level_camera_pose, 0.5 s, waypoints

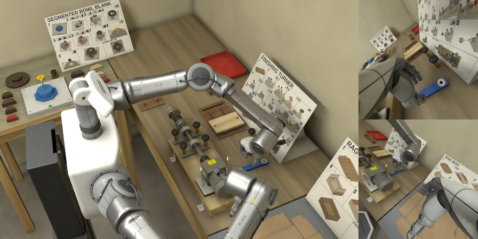R 105 1245 967, -24 97 6, 75 15 65, 104, tips 9 -10 133, 25 112 135, 6 113 135, -11 113 131. L 174 1439 1343, -1 100 3, 39 3 -92, 36, tips 14 -24 134, 26 -77 135, 6 -76 135, -11 -43 71. Base. Camera 1492, -6 66 74, 100 9 0
R526811492476597506575515565104t500500500i500500500m500500500r500500500 L544860586499600503539503408036t500500500i500500500m500500500r500500500 B500500500

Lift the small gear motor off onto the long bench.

R524811499476597506575515565102t500502500i500499500 L542852585501600500524499403046t499503500i500495500m500495500
